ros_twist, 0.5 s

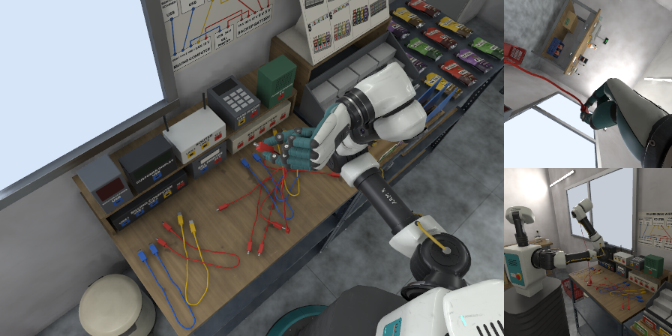R 413 -187 1428, 94 22 -25, -25 96 -9, 1, tips 15 35 124, 16 57 126, 6 45 63, -10 43 56, -22 42 51. Base. Camera 346 167 1967, 13 -49 -86, -94 -34 5

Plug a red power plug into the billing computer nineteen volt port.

twist: {linear: {x: 0.052, y: 0.097, z: -0.033}, angular: {x: 0.25, y: 0.08, z: 0.25}}
gripper: {position: 0.000}
thumb: {thumb_x: 0.000, thumb_y: -0.010, thumb_z: 0.006}
index: {index_x: -0.002, index_y: 0.010, index_z: 0.006}
middle: {middle_x: 0.000, middle_y: 0.000, middle_z: 0.000}
ring: {ring_x: 0.000, ring_y: 0.000, ring_z: 0.000}
little: {little_x: 0.000, little_y: 0.000, little_z: 0.000}
cmd_vel: {linear: {x: 0.000, y: 0.000}, angular: {z: 0.000}}
